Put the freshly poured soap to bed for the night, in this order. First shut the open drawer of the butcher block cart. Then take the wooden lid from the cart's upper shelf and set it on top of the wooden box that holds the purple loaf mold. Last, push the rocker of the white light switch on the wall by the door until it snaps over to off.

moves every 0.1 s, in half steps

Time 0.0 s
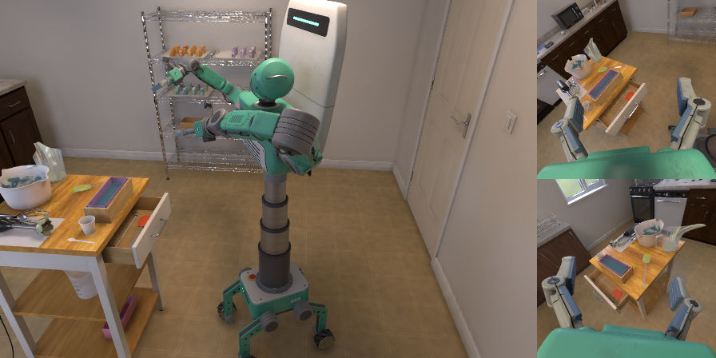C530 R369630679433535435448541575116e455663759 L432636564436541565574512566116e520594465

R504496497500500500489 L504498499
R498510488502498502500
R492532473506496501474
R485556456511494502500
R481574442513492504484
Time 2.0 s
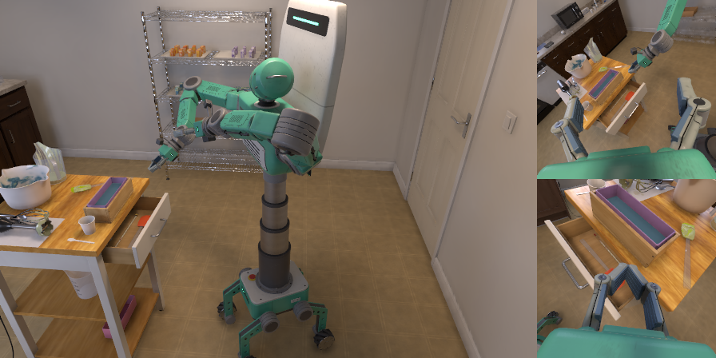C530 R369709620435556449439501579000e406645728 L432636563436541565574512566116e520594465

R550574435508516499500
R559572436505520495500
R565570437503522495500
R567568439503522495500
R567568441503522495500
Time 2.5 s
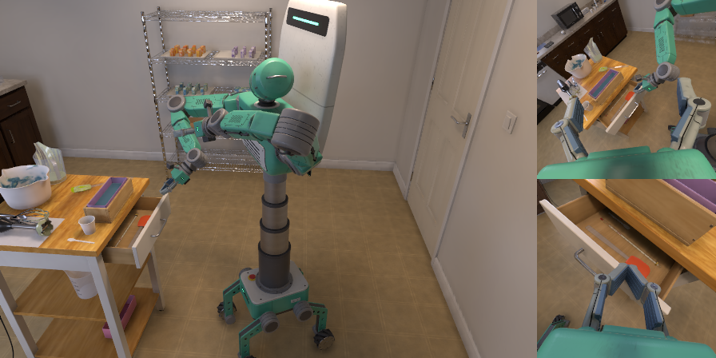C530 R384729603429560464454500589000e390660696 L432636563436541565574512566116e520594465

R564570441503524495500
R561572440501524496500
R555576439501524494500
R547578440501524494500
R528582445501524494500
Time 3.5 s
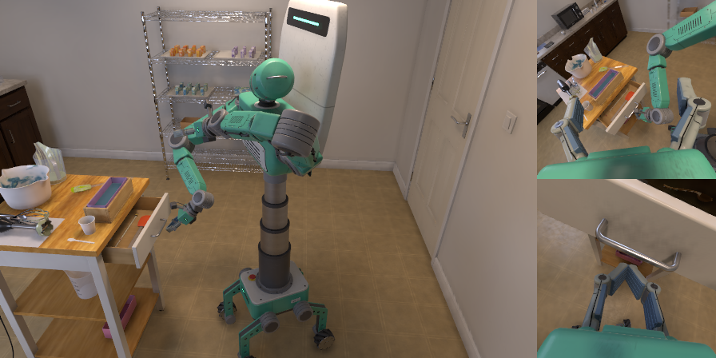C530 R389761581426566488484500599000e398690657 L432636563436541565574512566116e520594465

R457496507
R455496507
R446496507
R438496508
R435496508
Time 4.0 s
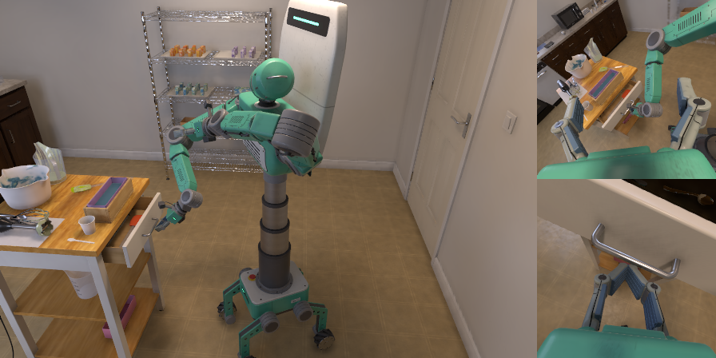C530 R376761582426566488484500599000e395686661 L432636563436541565574512566116e520594465

R433496509
R435494508
R435494508
R438494508
R446494507
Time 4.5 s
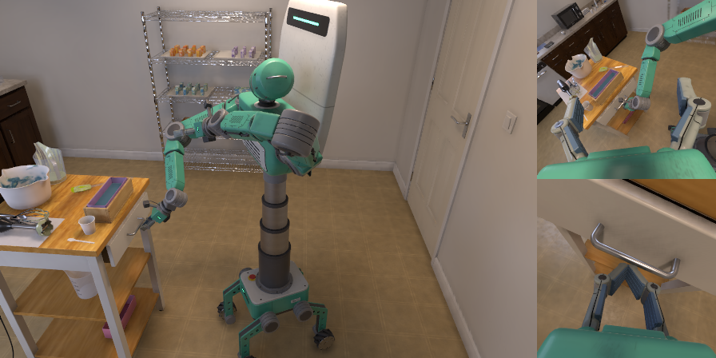C530 R360761584426566488484500599000e393683664 L432636563436541565574512566116e520594465

R457494507
R464494506
R470494505
R474496504
R485498504
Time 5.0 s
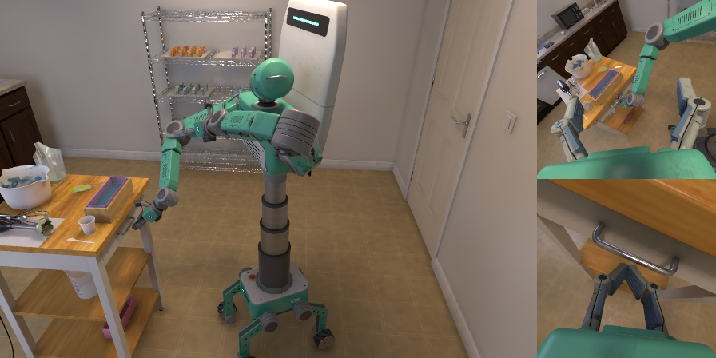C530 R351761585426566488484500599000e393681664 L432636563436541565575512566116e521594465

hold
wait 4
R503496504
hold
hold
hold
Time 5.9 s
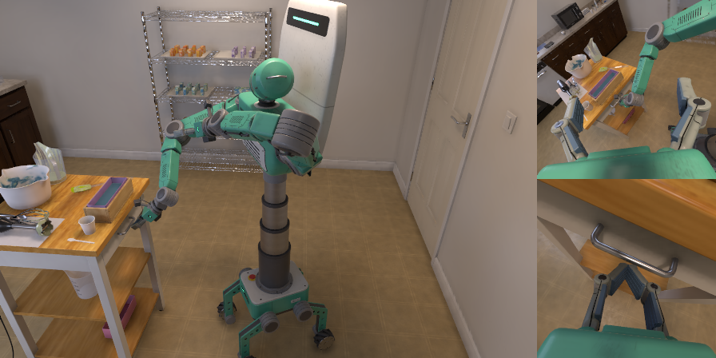C530 R351761585426566488484500599000e393681664 L432636563436540565575512566116e521594465

R528498508
R553500518500498500510
R575504541500496502500
R581504562499494504524
R579508578499494506500
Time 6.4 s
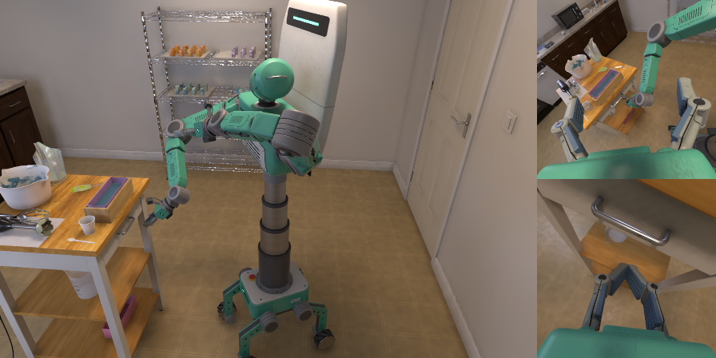C530 R364761592425565486481500598000e393682671 L432636563436540565575512566116e521594465

R571510588499492506540
R563510593499492506500
R558510596497490507515
R556510596497490507500
R555512601497490507504
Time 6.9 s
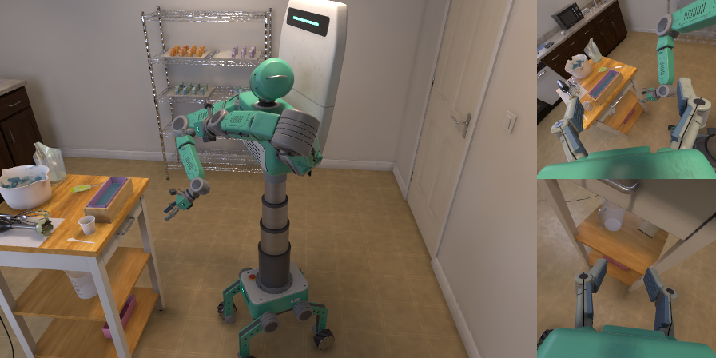C530 R381764615423560478473500596055e396683691 L432636563436540565575512566116e521594465

R551510601499490508500
R548510600499490508500
R542508588497492507500
R537508579497494505500
R526506561499494504500
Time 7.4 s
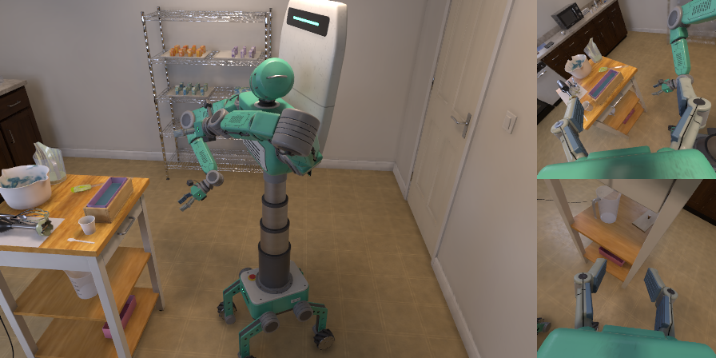C530 R393767639422555471465501594057e403683711 L432636563436541565575512566116e520594465

R519502542
R509500521500498502500
hold
hold
hold
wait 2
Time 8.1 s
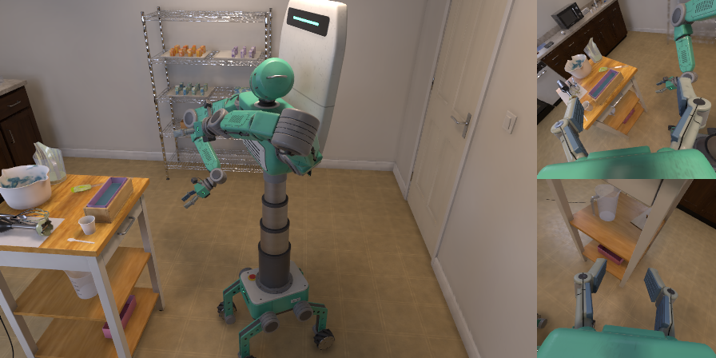C530 R395768645422554469463500593057e405682715 L432636563436541565575512566116e520594465

R502496498
hold
hold
hold
B500498501
B499494504
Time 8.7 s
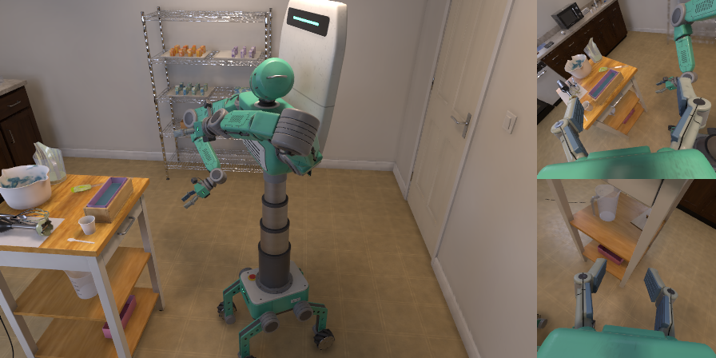C530 R395768644422554469463500593057e404682715 L432636563436541565574512566116e520594466

B498487508
B498480512
B497472517
B496465521
B496459525
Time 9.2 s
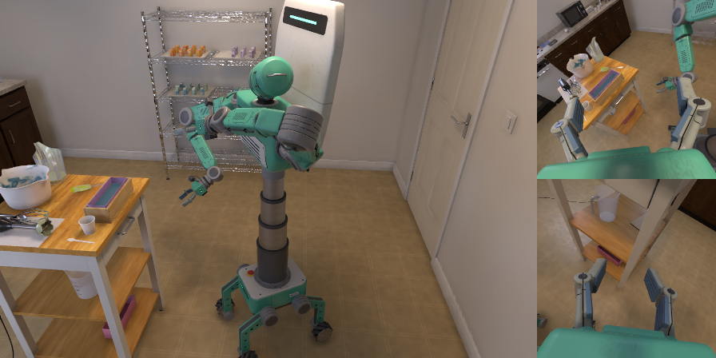C530 R390767649423554466459500591057e396682721 L432636569433540562571512569116e523593478

B496454528
B495448532
B494443535
B494439538
R500498502 B494436540
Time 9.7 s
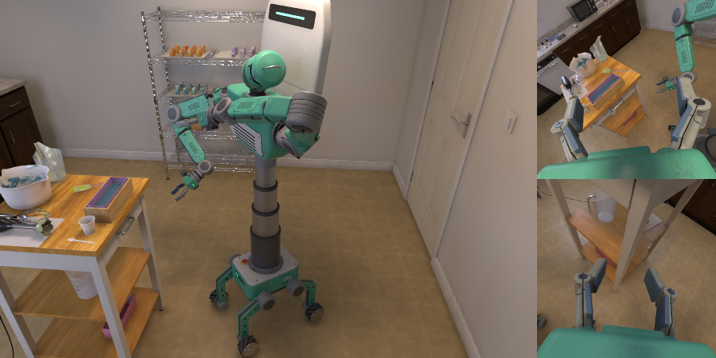C530 R377768662428554457448500586057e375682733 L427636588426540554563512577116e530594506

B494431543
B494429544
B494426545
B494425546
B493424547
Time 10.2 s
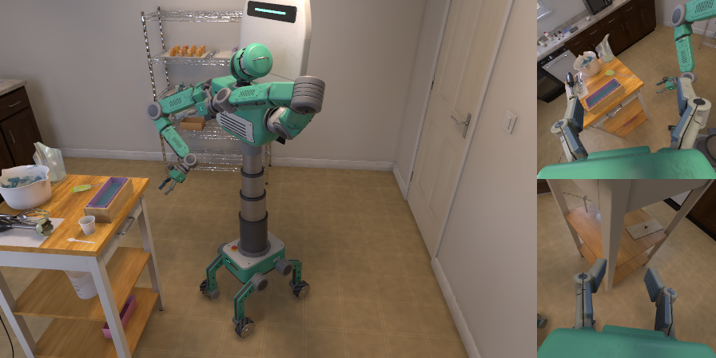C530 R357768675436554446435500576057e343682745 L419636610418540541549512586116e533594546

B493425547
B494425546
B494426545
B494429544
B494432543
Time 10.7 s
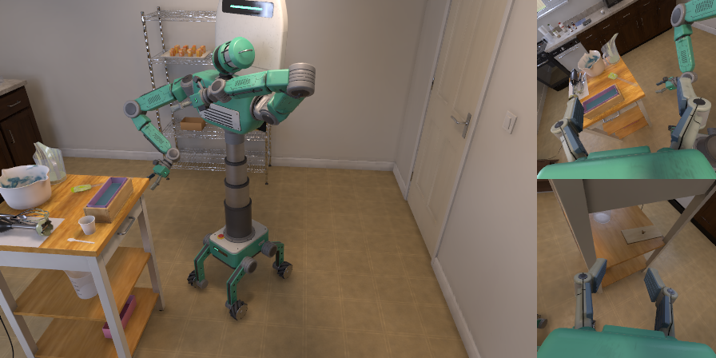C530 R335768685446554436424500564057e310682752 L406636632413541527534512593116e530594588

B495435540
B494438538
B494443535
B495448532
B496454528
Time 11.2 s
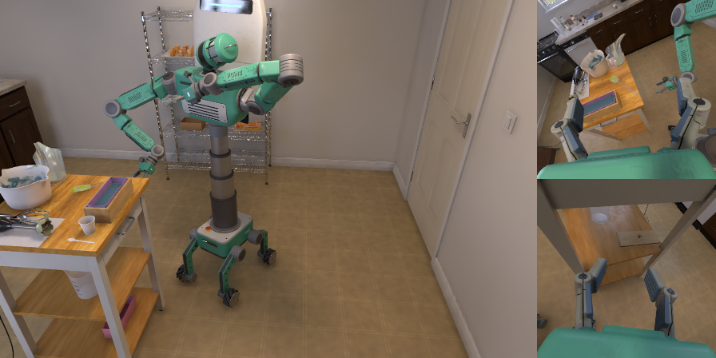C530 R315768691455554429416500554057e282682753 L393636648410541515521512597116e523594620

B496460525
B496466521
B497473517
B498480513
B498487509
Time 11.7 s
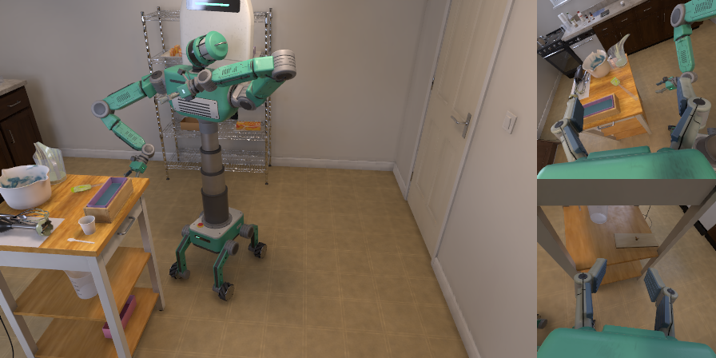C530 R305768693460554426412500547057e267682752 L385636656409541508514512598116e518594637

B499494504
hold
hold
hold
hold
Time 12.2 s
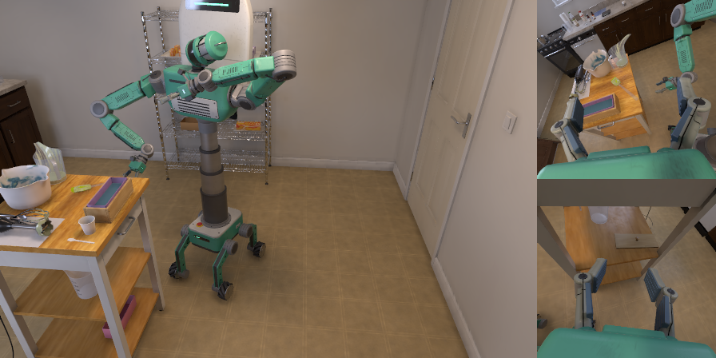C530 R305768692461554426412500547057e266682752 L386636655409540508514512598116e517594639

hold
hold
R500500502 L500500502
R502506500e500510498 L502508502e500510500
R502516500e500520498 L502518502e500520500
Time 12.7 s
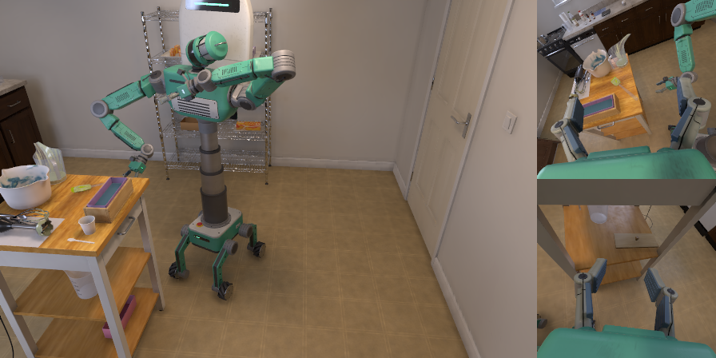C530 R304769693461554426412500547057e266683752 L385637656409541508514512598116e516595639

R502526502e500530500 L503526504e498530500
R502532502e500536500 L503532504e498536500
R502540502e500544498 L502542502e497544496
R502548500e501548496 L502550502e496554490
R500552500e503550495 L502554502e496558486
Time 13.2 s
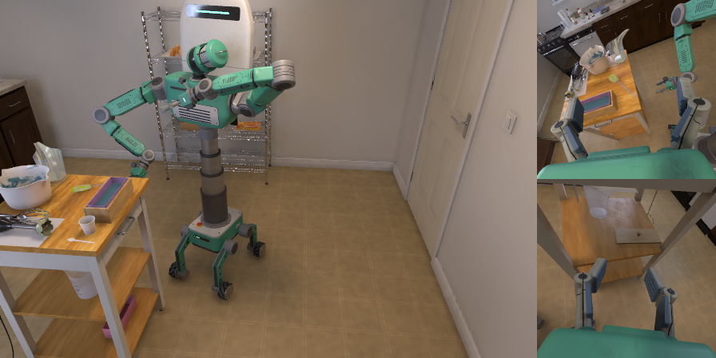C530 R304779693461554426412500547057e266693752 L385647656409541508514512598116e516605638

R502546500e502546498 L502546502e497550492
R502540502e500542498 L502540502e498542498
R502538502e500540498 L503538504e498540500
R502540502e500542498 L503542504e498542498
R502538500e500542500 L502540502e498542500
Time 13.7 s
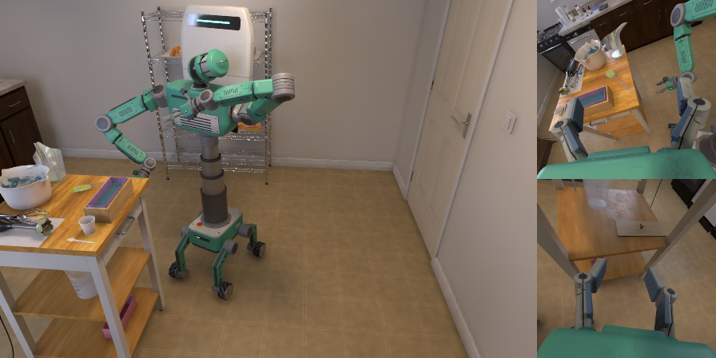C530 R304790693461554426412500547057e266705752 L386658656409541508514512598116e516617637

R500538500e500542500 L502540500e498542500
R500536502e498540500 L500538502e498540500
R500540502e500544500 L501542504e498544498
R502544502e500546498 L502544502e498546498
R502542500e500544498 L502542502e498544500
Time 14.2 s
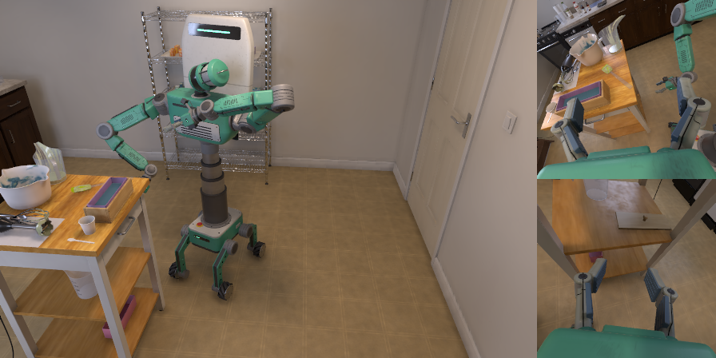C530 R304802693461554426412500547057e266716752 L385671656409541508514512598116e516629637

R502542502e500544500 L502542502e498544500
R500542500e500544500 L500542502e498544498
R500540502e500544500 L502542502e498542500
R502538500e500542498 L502540502e498542500
R502540502e500542498 L503542504e498544498
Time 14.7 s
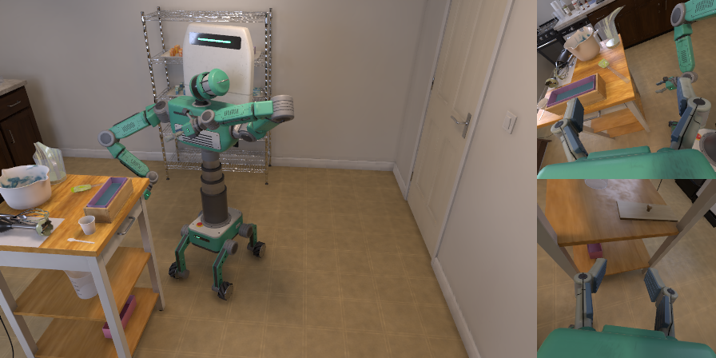C530 R304814693461554426412500547057e266727752 L386682656409541508514512598116e516640637

R500542502e500544498 L500542502e497544496
R500540500e500542500 L500540502e498542498
R500538500e500542500 L500538502e498540500
R500540502e500542500 L503540504e498542500
R500540502e500542500 L502540502e498542500
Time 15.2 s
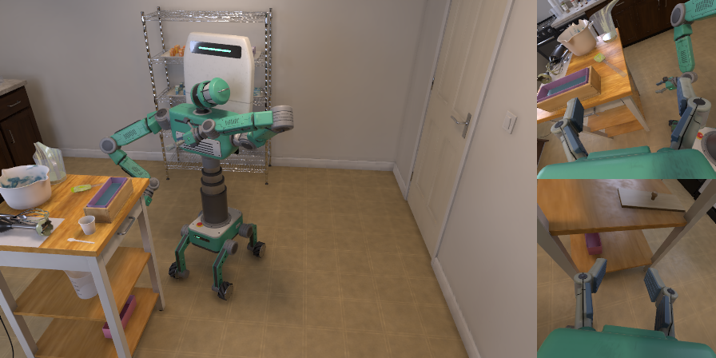C530 R304825693461554426412500547057e266739752 L385693656409541508514512598116e516652637

R502538500e500542500 L502538502e498540502
R502538500e500542500 L502538502e498540500
R502536502e500540500 L502538502e498540500
R500534502e498538500 L500536502e498538502
R500528502e496536503 L500530502e500528512
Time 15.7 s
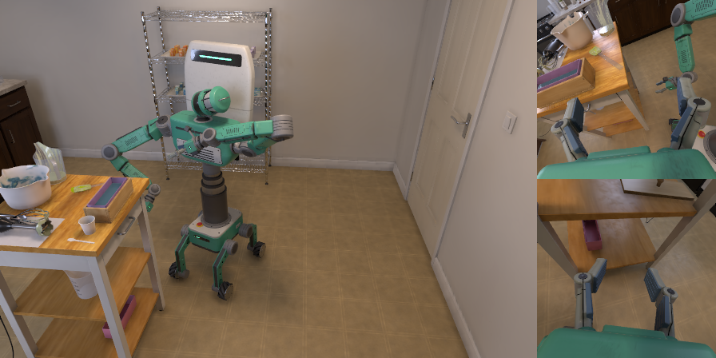C530 R305836693461554426412500547057e266749752 L385704656409541508514512598116e516662637

R500520502e496528503 L500520502e500520512
R500512502 L502510502e499512506
R500504500 Le498504498
L502500502
hold
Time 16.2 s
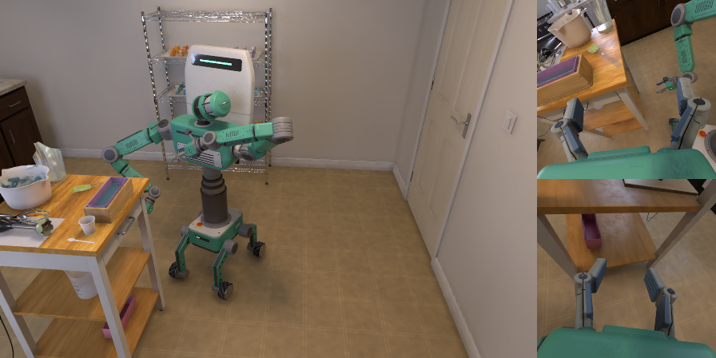C530 R304839693461554426412500547057e266753752 L385707656409541508514512598116e516665639

hold
hold
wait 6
R493490483500508500500
R486484462500518500500
R476476437500526500500
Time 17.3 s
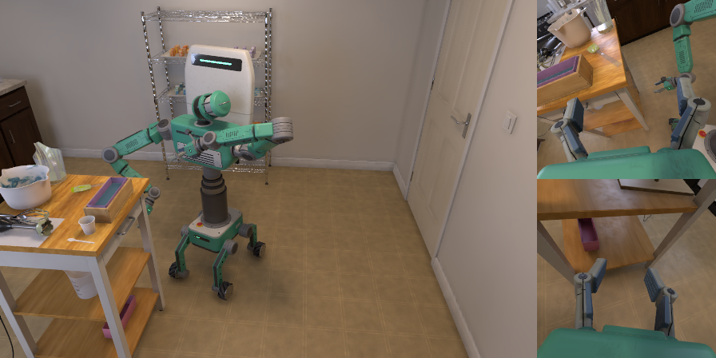C530 R303838689456554428415500552057e266753750 L385707656409541508514512598116e516665639

R467472422500530500500
R460468413500532500500
R458468412502530500500
R452466413502524500500
R448468417500518500500
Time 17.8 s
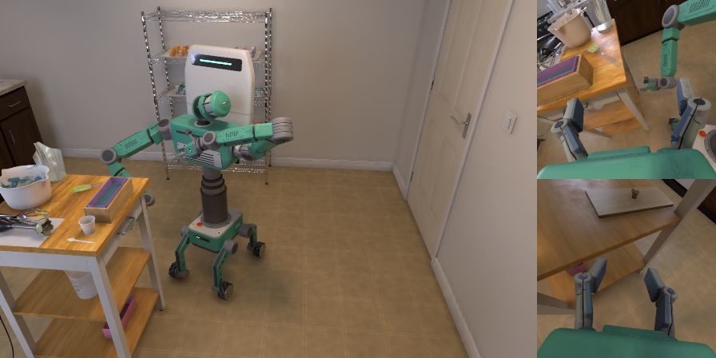C530 R292831667440555442430500572057e269751737 L385707656409541508514512598116e516665639

R443468420500512500500
R441468422500506500500
R435472423500504500500
R433480426
R429490426
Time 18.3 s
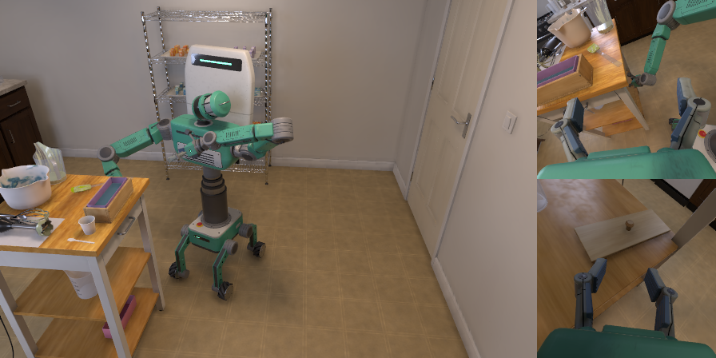C530 R276824646436555447436500577057e270745730 L386707656409541508514512598116e516665639

R430498430
R436506439
R445510450
R460512466
R474508478
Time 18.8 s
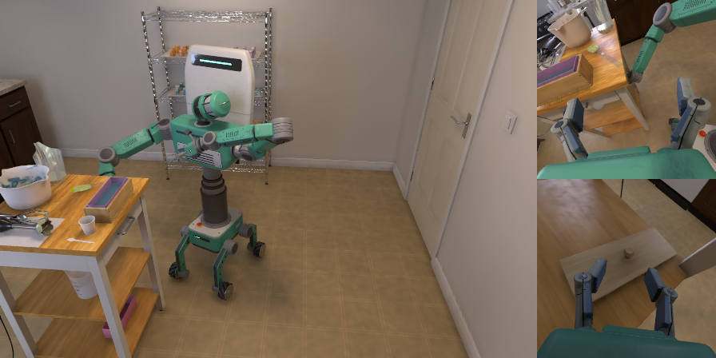C530 R260826631436555447436500577057e273745724 L386707656409541508514512598116e516665639

R486504490
hold
hold
hold
hold
R487508492500500500495
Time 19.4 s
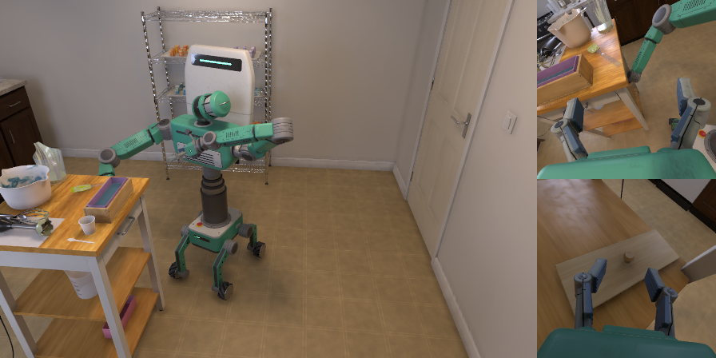C530 R258827630436555446435500576057e273745723 L386707656409541508514512598116e516665639

R471518482500500500490
R462526476
R462528476
R468524479
R475518482
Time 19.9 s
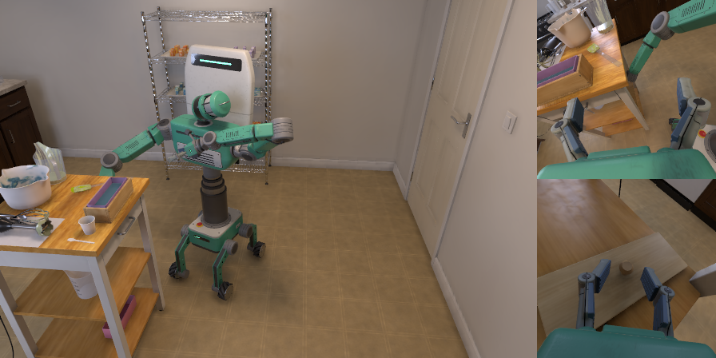C530 R249834624436555446436500576047e278750718 L386707656409541508514512598116e516665639

R482514489
R486510490
R493504495498500500500
hold
hold
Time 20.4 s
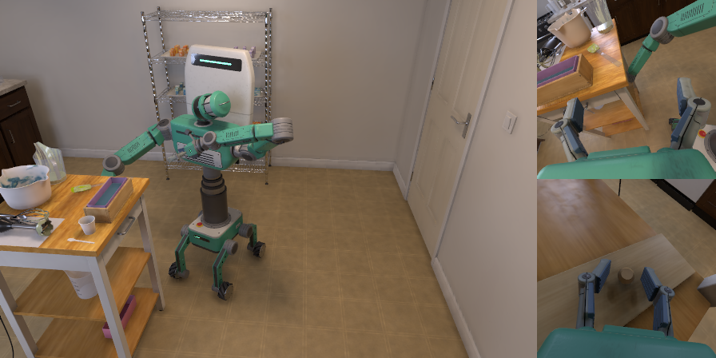C530 R246837622436555446435500576047e281753716 L386707656409541508514512598116e516665639

R500496502500500500460
R500498502500500500460
R500498502500500500460
R500496502500500500460
R500496502
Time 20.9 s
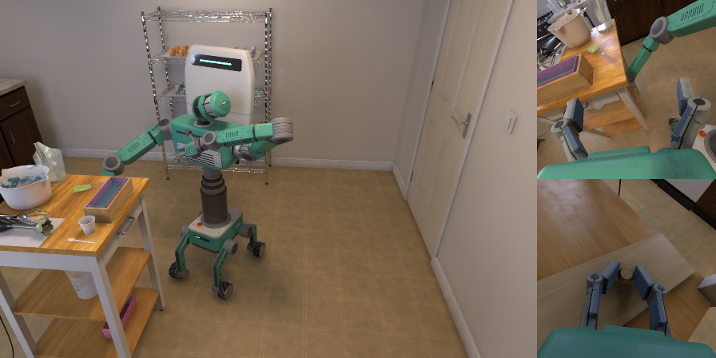C530 R246837622436555446435500576022e281753716 L386707656409541508514512598116e516665639

hold
hold
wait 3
R504476501500498500500
R508458501500492500500
R516448499500482500500
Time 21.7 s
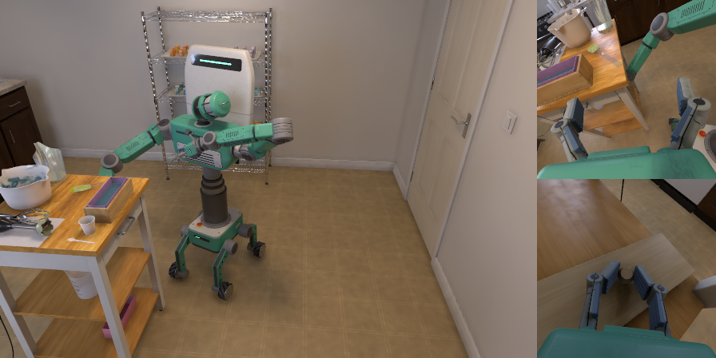C530 R247832622438555444433500574022e279750718 L386707656409541508514512598116e516665639

R526454500500472500500
R535466501500464500500
R537478502500460500500
R537490502500460500500
R539496504500460500500
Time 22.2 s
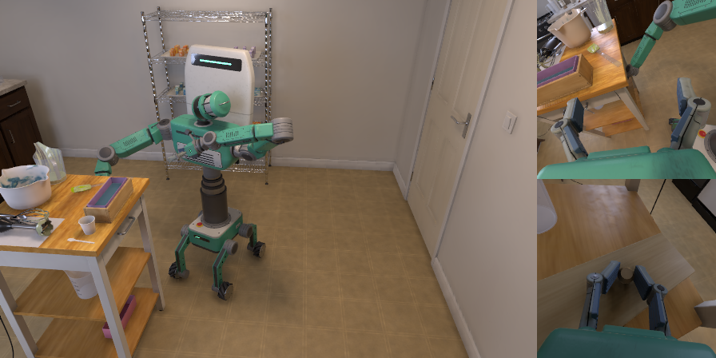C530 R256827622460555427412500548022e271743726 L386707656409541508514512598116e516665639

R540494510500460500500
R540488524500460500500
R541474552500464498500
R539460579500474498500
R526448597
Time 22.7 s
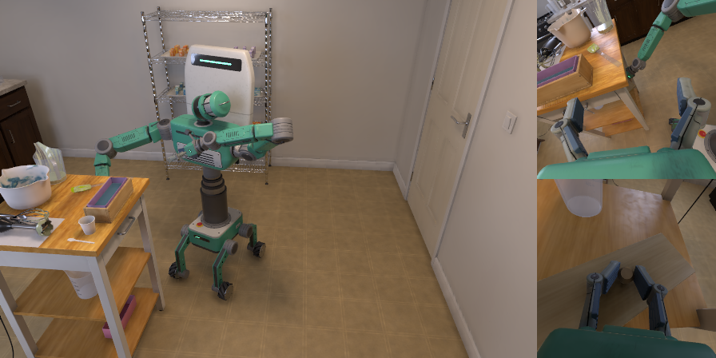C530 R266822634483556419402500521022e264739740 L385707656409541508514512598116e516665639

R516444603498502500500
R504440603498510500500
R500438601500512500500
R495428594500512500500
R494422590500510500500
